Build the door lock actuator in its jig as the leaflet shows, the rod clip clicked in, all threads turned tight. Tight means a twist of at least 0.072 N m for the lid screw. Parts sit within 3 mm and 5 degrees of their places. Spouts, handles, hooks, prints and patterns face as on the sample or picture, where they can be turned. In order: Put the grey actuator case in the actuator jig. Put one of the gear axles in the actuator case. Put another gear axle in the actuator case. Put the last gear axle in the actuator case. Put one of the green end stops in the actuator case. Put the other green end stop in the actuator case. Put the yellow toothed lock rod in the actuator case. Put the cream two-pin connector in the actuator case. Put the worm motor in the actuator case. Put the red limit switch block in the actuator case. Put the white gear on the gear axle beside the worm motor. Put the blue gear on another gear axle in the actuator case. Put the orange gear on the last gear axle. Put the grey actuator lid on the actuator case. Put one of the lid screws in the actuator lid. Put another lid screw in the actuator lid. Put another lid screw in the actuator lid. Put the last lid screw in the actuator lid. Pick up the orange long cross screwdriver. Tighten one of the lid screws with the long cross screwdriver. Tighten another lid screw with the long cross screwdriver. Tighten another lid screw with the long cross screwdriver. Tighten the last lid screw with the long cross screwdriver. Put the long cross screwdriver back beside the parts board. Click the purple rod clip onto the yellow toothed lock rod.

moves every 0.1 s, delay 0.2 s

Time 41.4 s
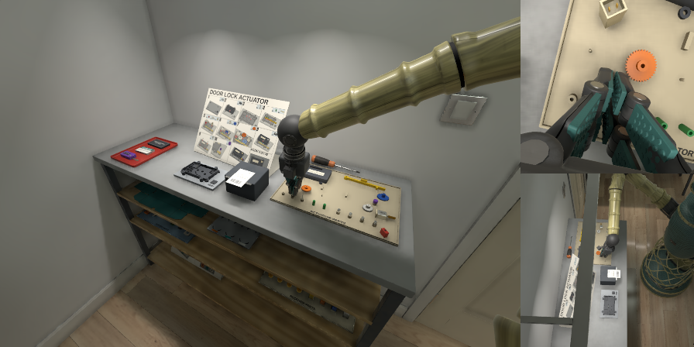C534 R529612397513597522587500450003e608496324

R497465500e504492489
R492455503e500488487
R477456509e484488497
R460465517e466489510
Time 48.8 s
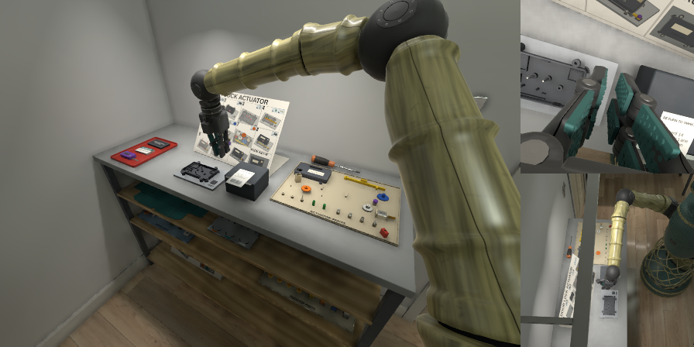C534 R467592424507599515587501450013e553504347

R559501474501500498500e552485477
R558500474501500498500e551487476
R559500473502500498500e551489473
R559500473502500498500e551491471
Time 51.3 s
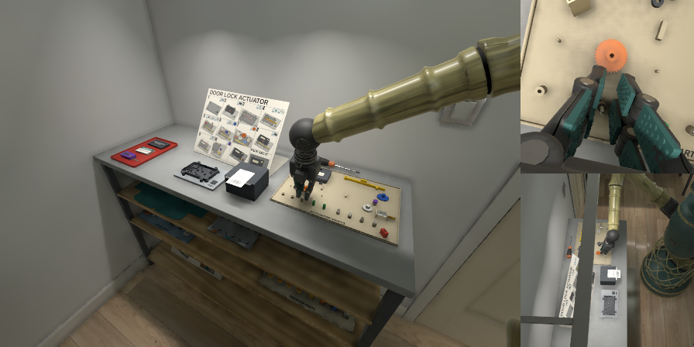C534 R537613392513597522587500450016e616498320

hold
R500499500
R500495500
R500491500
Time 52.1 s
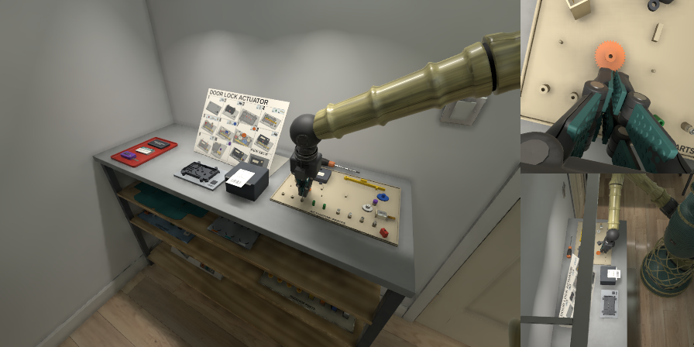C534 R537611393512597522587500450003e617497319

R476455510e482485498
R458466517e464486512
R445483523e451490523
R441495524e446495528
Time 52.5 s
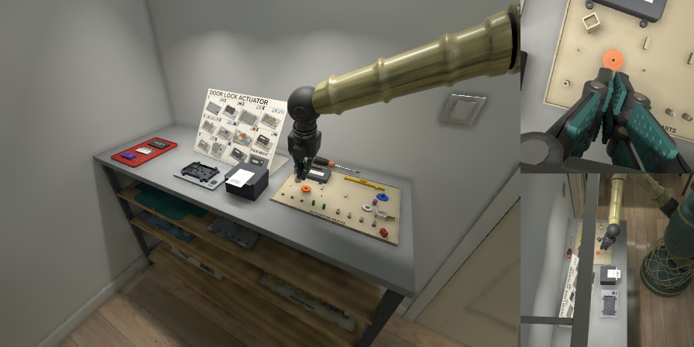C534 R532592395512597522587501450003e615492315

R440500525e445499529
R440500525e446503527
R439500525e445506526
R440501524e446509524
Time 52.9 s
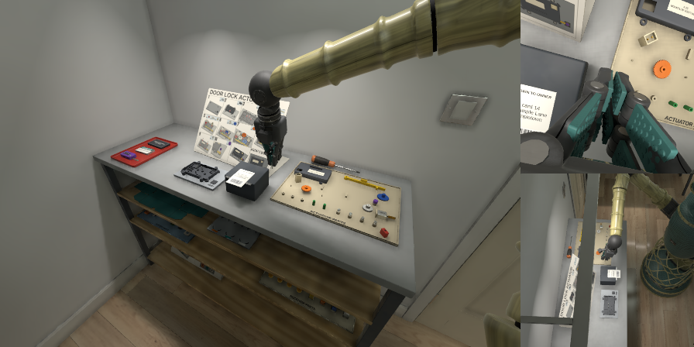C534 R508587405513597521587499450003e592489326

R441501524e446511522
R440501525e445514521
R440501525e445517519
R440502525e445520517
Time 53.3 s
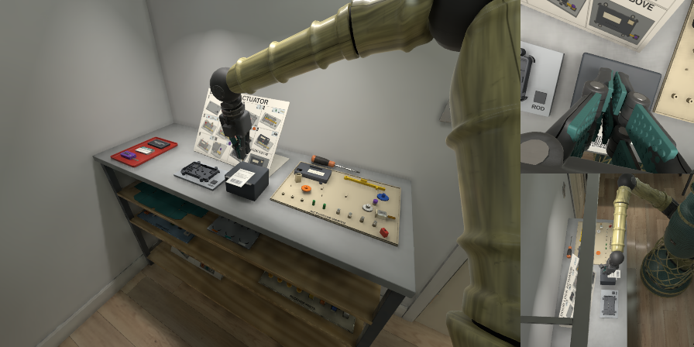C534 R482587415513597521587499450003e568493337

R443511524e446524517
R449521522e451528516
R467534515502500501500e466526514
R484541508e482521511
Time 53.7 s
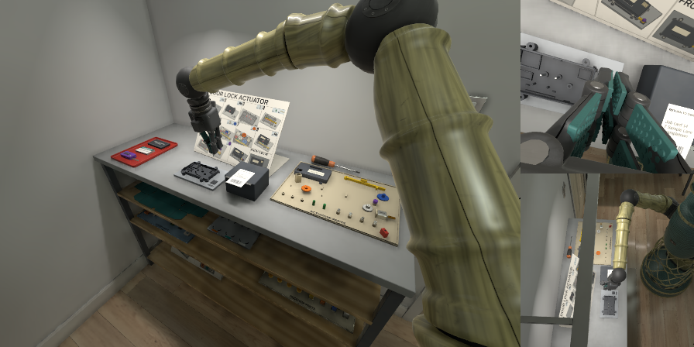C534 R457589426513597521587499450003e544502345

R496534503e494514508
R500524501
R501513500
R501506500
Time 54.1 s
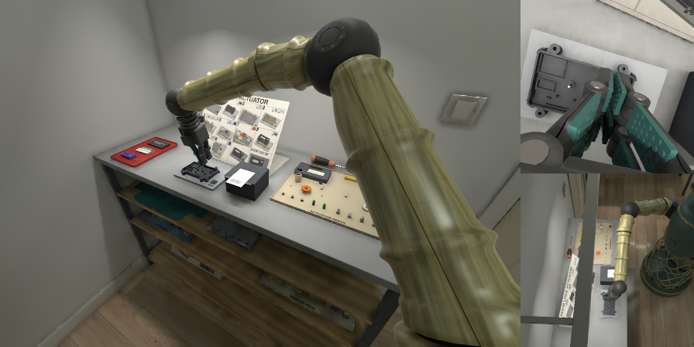C534 R447604430512597522587500450003e533511350

hold
hold
hold
hold
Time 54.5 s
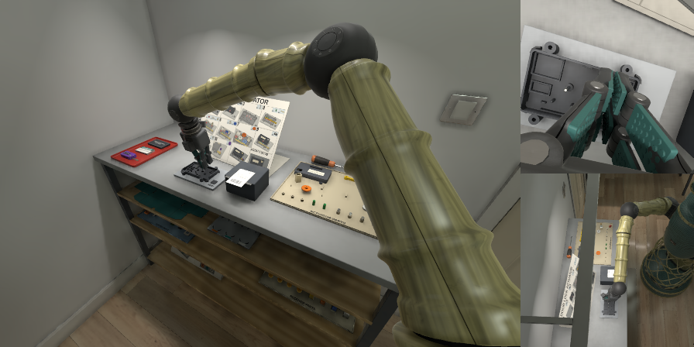C534 R447607430512597523587501450003e533512351

hold
hold
hold
R500500499
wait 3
R500502500
R500505500
R501505500
R501504500
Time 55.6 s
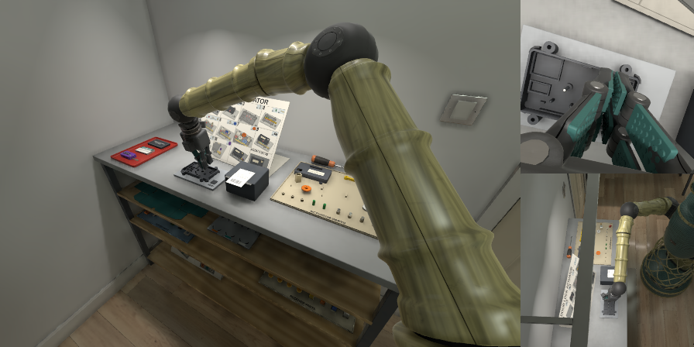C534 R447608430512597523587501450003e533512351

R501502499
R500502499
R499502501
R499502502
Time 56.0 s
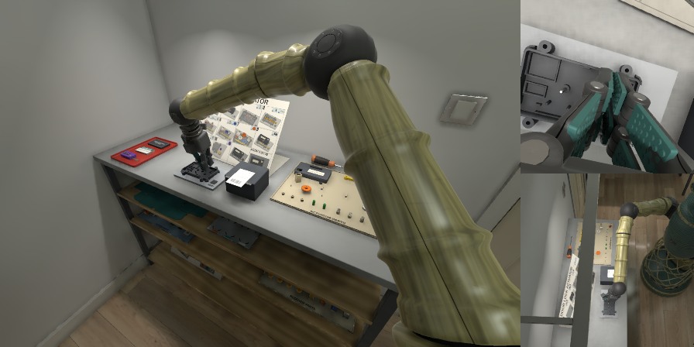C534 R448610430512597522587501450003e533513351

R498502501
R498503499
R499504499
R500505500
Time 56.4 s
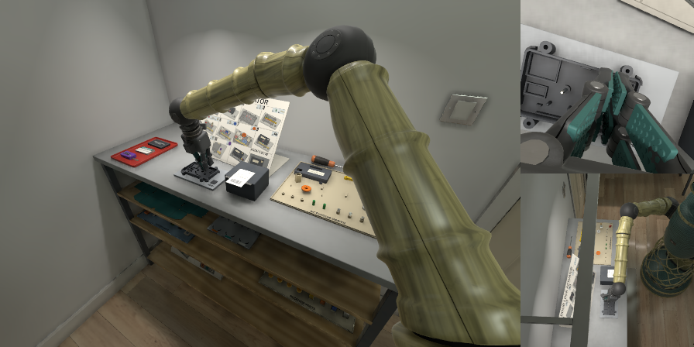C534 R447610430512597522587501450003e533513351

hold
hold
R501506500
R501507500
R500504500
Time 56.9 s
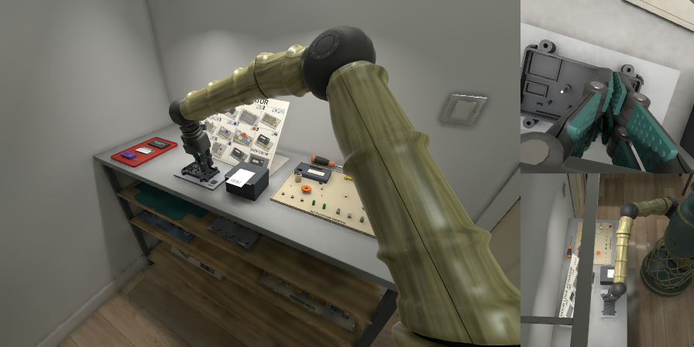C534 R447610430512597522587501450003e533513352

R500502500500500499510
R500501500500500499503
R500499500499500500500
R500493500496500502500
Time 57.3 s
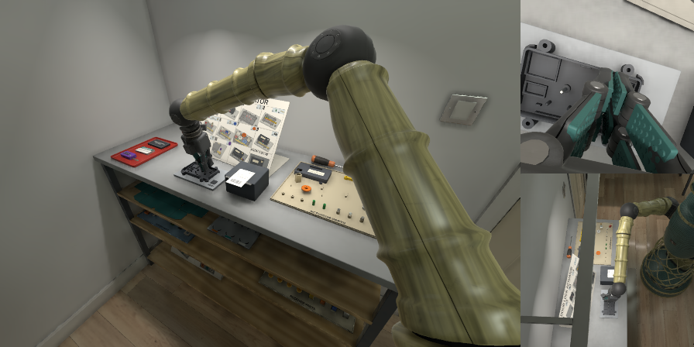C534 R447611430512597522587501450007e533513351

R500490500494500504500e512507507
R501490501493500504500
R500491501494500504492
R499497499
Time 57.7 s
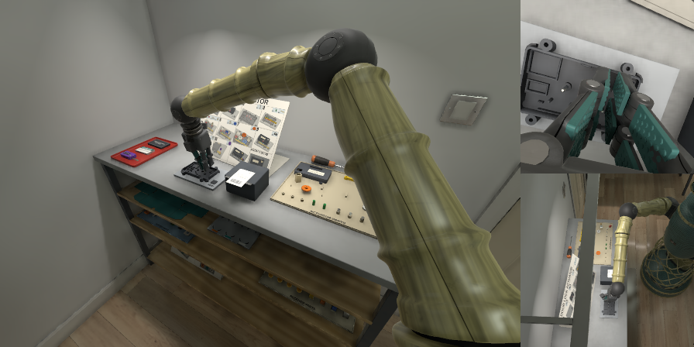C534 R447609430509598517587501450008e535515353

R499502499
R500508500
R501511501501500499500
R501513500
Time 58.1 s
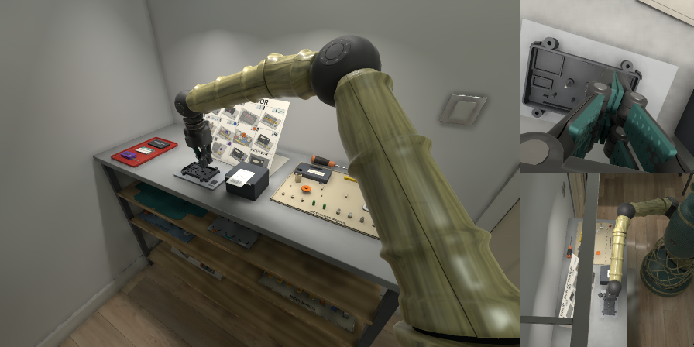C534 R447607430506599512587501450000e537517354

R501517500501500499500
R501516501
hold
R500509501500500499500
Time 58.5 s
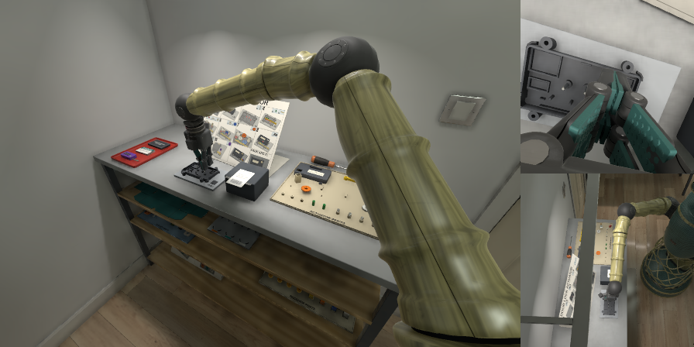C534 R447609431506599513587501450000e537517355

R500504501499500499500
R500503501e501504502
R500503500e501503502
hold
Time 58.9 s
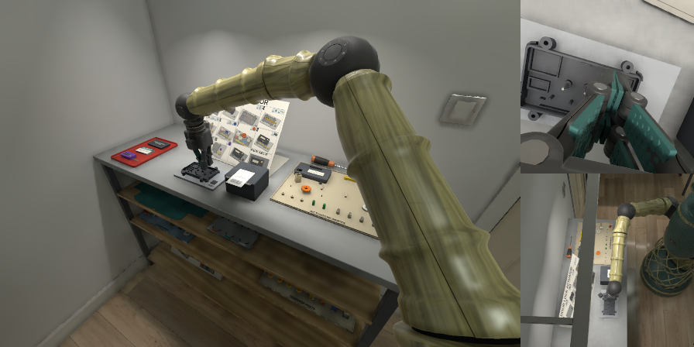C534 R447609430506599513587501450000e537517354

hold
R500499500
R499494500500500500510
R499488500500500500507
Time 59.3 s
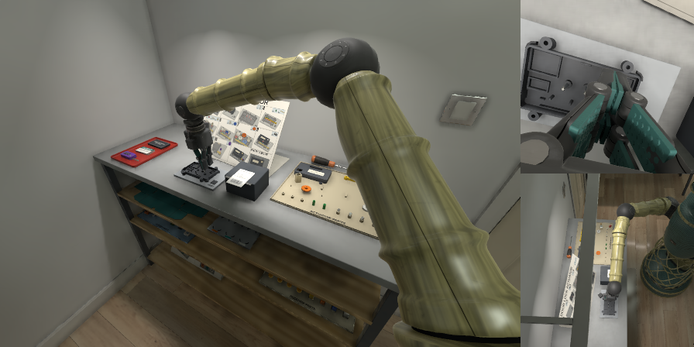C534 R448609430506599512587501450000e537517355

R501482499
R509470496500499500500e513486493
R520461492500497500500e525478490
R537469484501494500500e543474487
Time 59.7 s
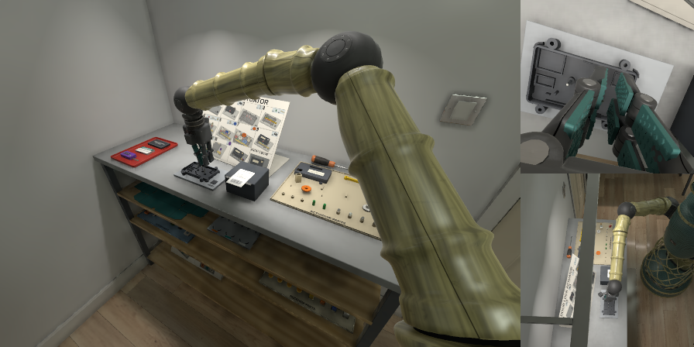C534 R448603430506599512587501450013e537515353

R551486477502491500500e559475485
R559497475502489500500e567480483
R561499474502487500508e569484481
R560500473502485500500e569489480
